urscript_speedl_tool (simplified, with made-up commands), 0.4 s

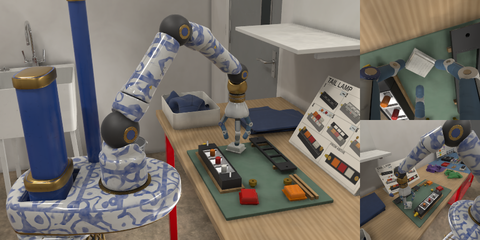R 194 609 1367, 0 100 0, 84 0 -54, 63, tips 0 -40 147, 34 20 147, -34 20 146. Base. Camera 676, -1 36 93, 100 3 0

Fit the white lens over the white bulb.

speedl(in_tool([0.001, -0.001, 0.014, 0.00, 0.00, 0.00]), a=5)
rq_move(142)
set_thumb([0.000, 0.000, 0.000])
set_index([0.000, 0.000, 0.000])
set_middle([0.000, 0.000, 0.000])
set_base([0.000, 0.000, 0.000])
